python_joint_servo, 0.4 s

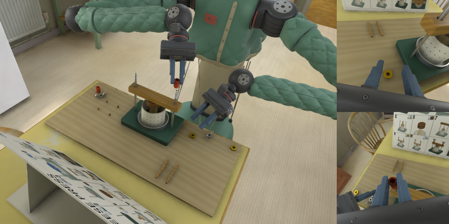R joints 81 31 -70 125 -133 79 59, 709 74 249, 68 42 -60, 52 -85 0, 17. L joints 68 62 -77 137 -145 59 58, 674 164 84, 72 -36 -60, -45 -90 0, 38. Torso joints 550. Base. Camera 1281 328 704, -65 -31 -69, -50 86 9
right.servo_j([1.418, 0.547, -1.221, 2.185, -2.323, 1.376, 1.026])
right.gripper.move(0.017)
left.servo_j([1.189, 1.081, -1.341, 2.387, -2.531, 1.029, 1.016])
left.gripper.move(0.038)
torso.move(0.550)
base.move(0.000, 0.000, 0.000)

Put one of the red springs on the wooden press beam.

right.servo_j([1.416, 0.532, -1.226, 2.173, -2.335, 1.375, 1.029])
right.gripper.move(0.011)
left.servo_j([1.153, 1.057, -1.358, 2.394, -2.648, 1.124, 1.145])
base.move(0.000, 0.000, 0.001)
